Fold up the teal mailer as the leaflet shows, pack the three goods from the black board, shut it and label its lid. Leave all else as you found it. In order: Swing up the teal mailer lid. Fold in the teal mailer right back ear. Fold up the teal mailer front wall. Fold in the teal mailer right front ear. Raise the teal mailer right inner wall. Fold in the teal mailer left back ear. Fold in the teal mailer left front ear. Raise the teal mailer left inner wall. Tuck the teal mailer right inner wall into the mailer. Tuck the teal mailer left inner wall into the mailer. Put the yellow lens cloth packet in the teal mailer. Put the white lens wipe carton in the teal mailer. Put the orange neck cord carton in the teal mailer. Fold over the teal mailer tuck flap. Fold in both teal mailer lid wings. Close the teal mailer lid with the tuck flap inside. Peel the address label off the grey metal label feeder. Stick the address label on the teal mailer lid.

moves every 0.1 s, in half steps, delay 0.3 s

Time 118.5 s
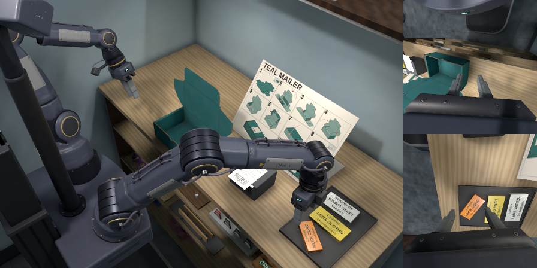C545 R578734400504600491574503567070e502656393 L434716521534591477441540570034e354634493

L498500501500500500500
hold
hold
hold
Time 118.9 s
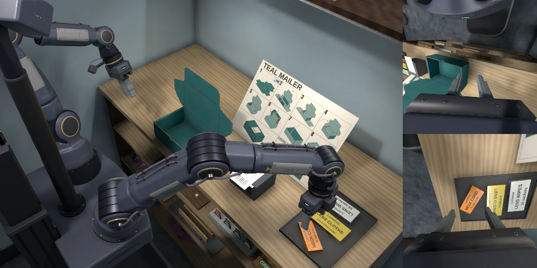C545 R580734399504599490577503564070e502657393 L433716521534591475441541570034e354634493

hold
L497500499
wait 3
L497500499 B501500500
B502500500
B504499500
B505499500
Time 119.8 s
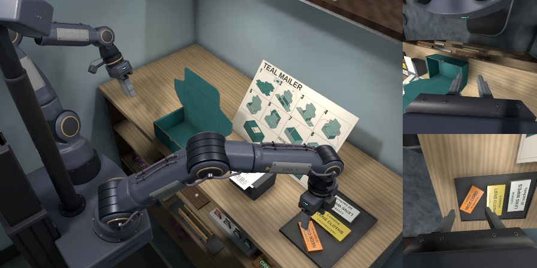C545 R580734399505599490576503564070e502657393 L433716521534591476441541570034e354634493

B505499500
B506499500
B507498500
B508498500
